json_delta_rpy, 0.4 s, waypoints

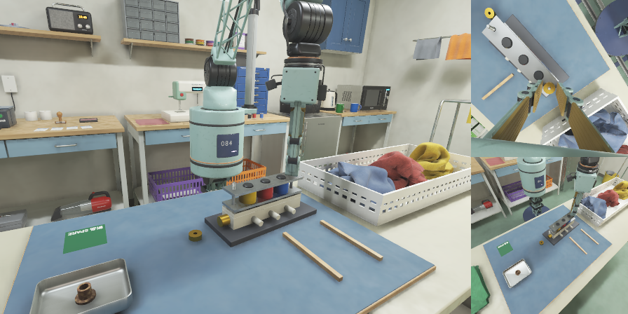R 748 -130 145, 0 0 -100, -70 72 0, 37. Base. Camera 1240 -587 354, -83 47 -29, 49 87 3

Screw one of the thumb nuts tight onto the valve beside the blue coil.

{"arm": {"position": {"x": 0.0, "y": -0.1, "z": -0.2}, "rotation": {"roll": 0.1, "pitch": 0.0, "yaw": -1.1}, "grip": 0.14}, "base": {"forward": 0.0, "left": 0.1, "turn_left": 0.0}}
